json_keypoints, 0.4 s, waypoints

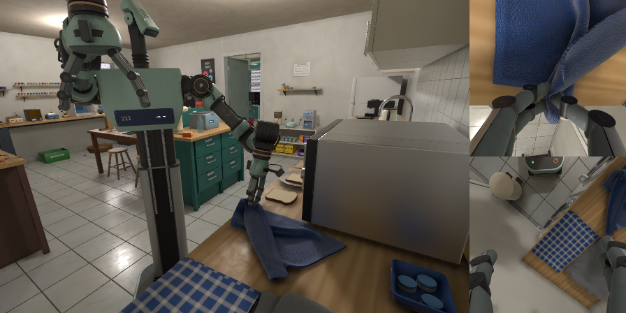R 623 13 1330, 0 0 -100, 0 100 0, 126, tips 0 -75 146, 12 74 147, -12 74 147. L 467 360 984, 9 -23 -97, 78 -59 22, 0, tips 0 12 146, 12 -4 147, -12 -5 146. Camera 1132 167 1347, -94 19 -29, 21 98 -3
{"right": {"points": [623.0, 13.7, 1449.9, 622.7, -59.6, 1330.1, 622.7, 86.5, 1329.7], "thumb": [0.0, -74.9, 145.6], "index": [11.5, 73.6, 146.7], "middle": [-11.5, 73.6, 146.7]}, "left": {"points": [456.0, 387.7, 1100.2, 475.0, 354.1, 986.2, 459.5, 365.9, 981.8], "thumb": [0.0, 12.4, 146.0], "index": [11.5, -3.7, 147.4], "middle": [-11.5, -5.1, 146.3]}}

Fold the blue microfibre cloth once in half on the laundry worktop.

{"right": {"points": [623.4, 13.1, 1449.8, 623.0, -60.3, 1330.0, 623.0, 85.8, 1329.6]}, "left": {"points": [449.4, 403.8, 1065.4, 459.7, 368.7, 950.6, 442.6, 378.6, 947.8], "thumb": [0.0, 2.3, 141.6], "index": [11.5, 4.5, 143.6], "middle": [-11.5, 1.3, 143.4]}}
